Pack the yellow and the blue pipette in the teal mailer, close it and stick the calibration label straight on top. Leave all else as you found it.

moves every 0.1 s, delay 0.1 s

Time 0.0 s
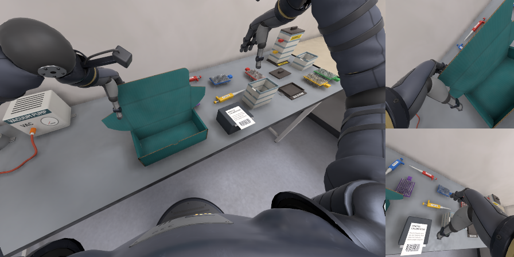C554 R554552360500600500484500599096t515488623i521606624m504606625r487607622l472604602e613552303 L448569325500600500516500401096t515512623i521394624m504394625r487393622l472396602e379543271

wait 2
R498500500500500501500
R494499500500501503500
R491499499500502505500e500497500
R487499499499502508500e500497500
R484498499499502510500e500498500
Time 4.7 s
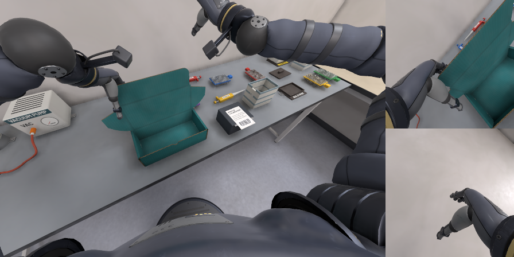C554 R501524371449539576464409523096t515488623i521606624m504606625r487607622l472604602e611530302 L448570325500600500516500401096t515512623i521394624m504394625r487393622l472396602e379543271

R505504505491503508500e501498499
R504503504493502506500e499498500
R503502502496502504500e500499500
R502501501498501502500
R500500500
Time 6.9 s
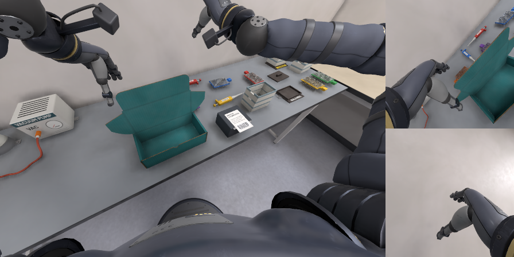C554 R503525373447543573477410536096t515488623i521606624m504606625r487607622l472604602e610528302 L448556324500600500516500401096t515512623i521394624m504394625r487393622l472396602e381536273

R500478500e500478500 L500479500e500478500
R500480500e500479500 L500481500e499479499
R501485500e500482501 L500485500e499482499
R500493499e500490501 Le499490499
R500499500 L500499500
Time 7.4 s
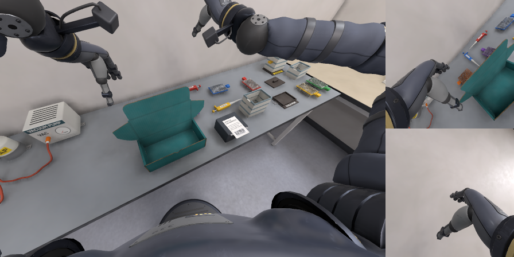C554 R503525373447543573477410536096t515488623i521606624m504606625r487607622l472604602e611528302 L448556324500600500516500401096t515512623i521394624m504394625r487393622l472396602e381537273

hold
hold
hold
hold
B503500492
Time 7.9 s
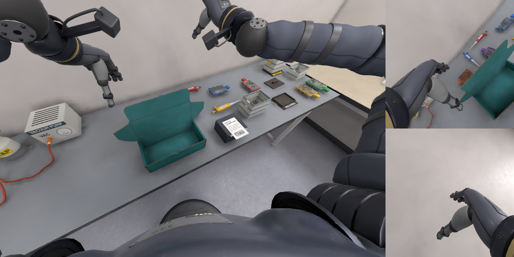C554 R503526373447543573477410536096t515488623i521606624m504606625r487607622l472604602e611529302 L448557324500600500516500401096t515512623i521394624m504394625r487393622l472396602e381537273

B509500477
R502501501 L501500502 B516499459
B522499446
B525499438
L502500501 B526498435
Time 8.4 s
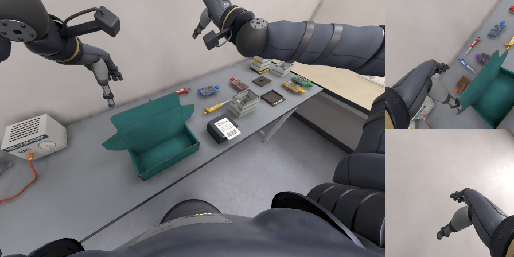C554 R504526373447543573477410536096t515488623i521606624m504606625r487607622l472604602e611529302 L448557325500600500516500401096t515512623i521394624m504394625r487393622l472396602e381537273

R501499499500501500500 B525498437
B522499446
R500499499 B517499459
R498499498 B510500473
R497499497 L498499498 B504500489
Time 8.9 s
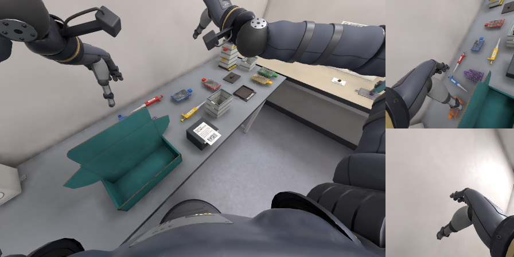C554 R504526373448543574478410537096t515488623i521606624m504606625r487607622l472604602e611529301 L448557324500600500516500401096t515512623i521394624m504394625r487393622l472396602e381537272

R497498496500499500500 L497499497
L498499497
hold
R501501502
hold
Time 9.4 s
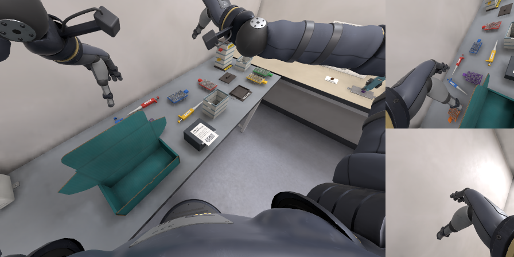C554 R503526373447543573477410536096t515488623i521606624m504606625r487607622l472604602e611529302 L448557325500600500516500401096t515512623i521394624m504394625r487393622l472396602e381537273

hold
hold
hold
Lr500502501
Li501500500m501500500r500525500l501510505
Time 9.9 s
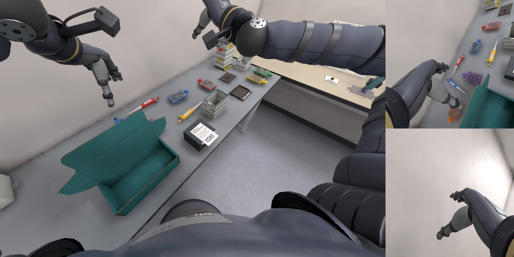C554 R504526373447543573478410537096t515488623i521606624m504606625r487607622l472604602e611529302 L448557324500600500516500401096t515512623i521394624m504394625r487393622l472396602e381537273

Li502500500m502500500r501555484l504540505
Li502500500r502558458l507562483
Lr502536447l506550456
Ll503522457
Ll500501478
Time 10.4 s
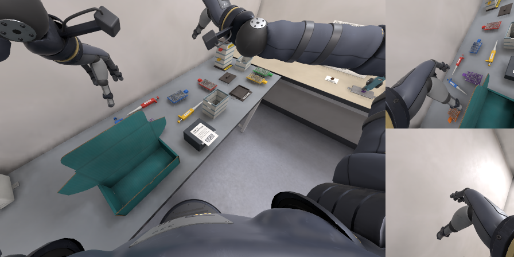C554 R503526373447543573478410537096t515488623i521606624m504606625r487607622l472604602e611529302 L448557324500600500516500401096t515512623i523394624m506394625r489459582l478460585e381537273

Lr500499497l500500494
Lr500500499l501500498
Rr500498500 Ll501500498
Ri501500500m501500500r500475500l501490505
Ri502500500m502500500r501445484l504460505 Ll500500498
Ri502500500r502442458l507438483
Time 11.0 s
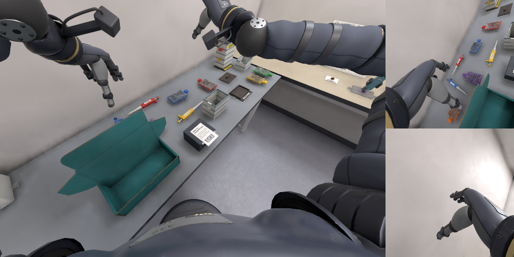C554 R503526373447543573478410537096t515488623i521606624m504606625r487599622l472602604e611529302 L448557324500600500516500401096t515512623i523394624m506394625r490460566l479461562e381537273

Rr502464448l506450456 Ll500500499
Rr501489464l503478457
Rr501499485l500499478
Rl500500494
Rl501500498
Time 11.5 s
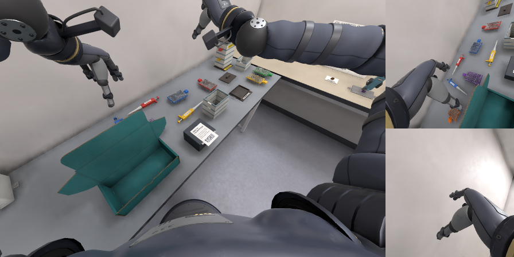C554 R504526373447543573478410537096t515488623i523606624m506606625r490540568l479538564e611529302 L448557324500600500516500401096t515512623i523394624m506394625r490460566l479461560e381537273

Rr500500499l501500498e501512503
Re501523506
Rl500500498e500528507
Re500528506
Rl500500499e497526506
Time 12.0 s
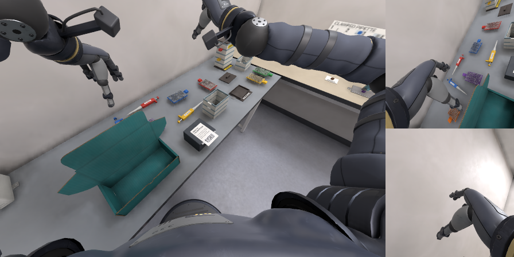C554 R503526373447543573477410537096t515488623i523606624m506606625r490540566l479539561e611537304 L448557324500600500516500401096t515512623i523394624m506394625r490460566l479461560e381537273

Re496527506
Re495527506
Re494527505
Re492526505
Re490528505
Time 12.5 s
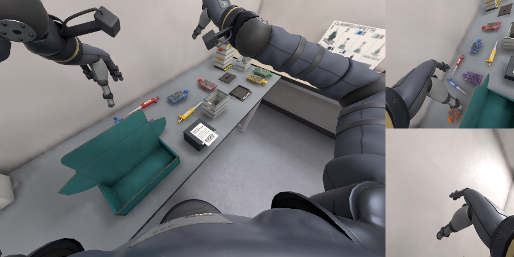C554 R504525373447543573477410537096t515488623i523606624m506606625r490540566l479538560e609551307 L448557324500600500516500401096t515512623i523394624m506394625r490460566l479461560e381537273

Re490529504
Re487530504
Re486525504
hold
hold
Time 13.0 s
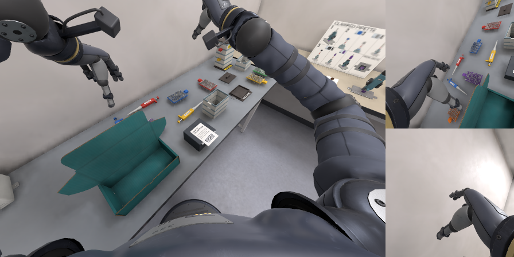C554 R503526373447543573477410537096t515488623i523606624m506606625r490540566l479538560e603566309 L448557324500600500516500401096t515512623i523394624m506394625r490460566l479461560e381537273

hold
hold
hold
R499520502495498495500t500507501i500489501m500492500 L489516507500507500500t500493501i500511501m500508500
R498540503490497490500t500512501i500485501m500488500 L478531514500515500500t500488501i500515501m500512500
R496547504488497488500t500512501i501487500m500488500 L473537517500518500500t500488501i501513500m500512500
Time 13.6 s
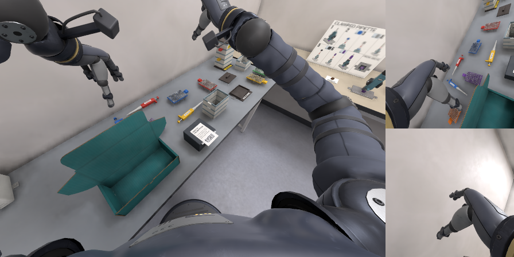C554 R503529373447547571475412539096t515490624i523602625m506604625r490540566l479538560e603566309 L446559326500600500512500401096t515510624i523398625m506396625r490460566l479461560e379539271

R495547504487497488500t500512500i501489500m500488500 L473537517500518500500t500488500i501511500m500512500
R497547504487496488500t500511500i500495500m500488500 L474537517500517500500t500489500i500505500m500512500
R498547504488496488500t500505500i500495500m500495500 L475537517501517500500t500495500i500505500m500505500
R498547504488496488500i500499500 L475536516501517500500i500501500
R496547505487497488500t500507500i500495500m500497500r500500499l500501499 L474536516500517500500t500493500i500505500m500503500r500500499l500499499
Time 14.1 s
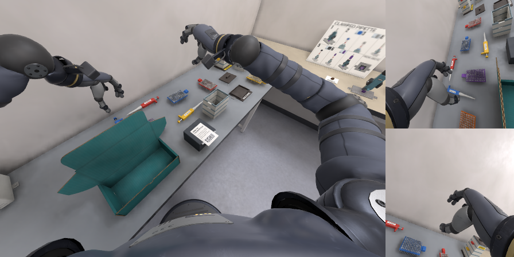C554 R502556375457572554454431555063t515508624i524585625m506585625r490540566l479538560e606564308 L432580335500600499479499402062t515492624i524415625m506415625r490460566l479461560e371552258

R496547505487497488500t500503500i500499500m500497500r500501500e492495506 L473537517500518500500t500497500i500501500m500502500e496510490
R496548504488496488500t500508500i500496500m500495500r500500499e491494507 L474537517501518500500t500492500i500504500m500505500
R496547504488496488500t500499500i500501500m501500500r500500501e488498508 L474536517501517500500t500501500i500499500m501500500
R496547504488497488500 L475536516500517500500r500500501
R496548505488497488500 L475537517500518500500m500499500
